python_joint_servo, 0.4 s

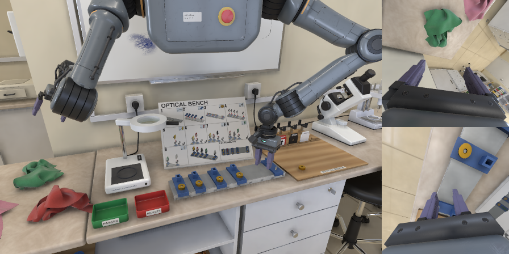R joints -45 58 -58 124 28 -53 98, -34 -246 76, 0 0 -100, 75 67 0, 36. L joints -41 17 33 129 14 -88 0, 191 592 257, 0 57 -82, -48 72 50, 94. Torso joints 578. Base. Camera -766 142 562, 91 -13 -39, -14 -99 -2
right.servo_j([-0.788, 1.008, -1.006, 2.159, 0.491, -0.931, 1.705])
right.gripper.move(0.036)
left.servo_j([-0.720, 0.295, 0.579, 2.251, 0.238, -1.538, 0.006])
left.gripper.move(0.094)
torso.move(0.578)
base.move(0.000, 0.000, 0.000)

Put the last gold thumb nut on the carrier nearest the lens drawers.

right.servo_j([-0.702, 1.155, -1.069, 2.161, 0.366, -0.882, 1.274])
left.servo_j([-0.721, 0.294, 0.580, 2.251, 0.238, -1.538, 0.005])
